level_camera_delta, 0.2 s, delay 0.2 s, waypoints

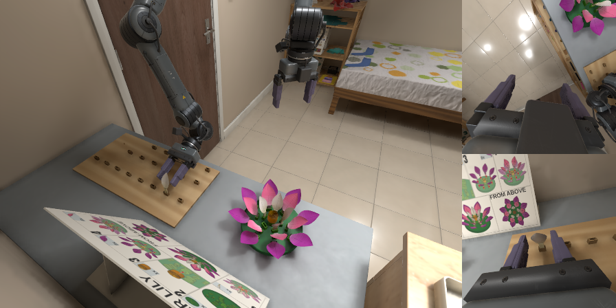R -215 552 492, -47 29 -83, -87 1 50, 46. L 181 351 628, 0 100 0, -97 0 -26, 94. Base. Camera 1421, -1 67 74, 100 2 0

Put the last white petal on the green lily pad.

R499500500541500477500 L499500500 B500500500
